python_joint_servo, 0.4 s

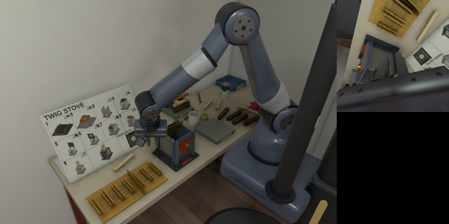R joints -57 38 89 -23 58 113, 363 326 158, 25 -23 -94, 68 74 0, 18. Torso joints 540. Base. Camera -210 749 748, 63 -56 -54, -66 -75 -1
arm.servo_j([-0.988, 0.671, 1.561, -0.405, 1.006, 1.968])
arm.gripper.move(0.018)
torso.move(0.540)
base.move(0.000, 0.000, 0.000)

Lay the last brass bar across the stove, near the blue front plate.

arm.servo_j([-1.067, 0.708, 1.545, -0.432, 0.906, 1.773])
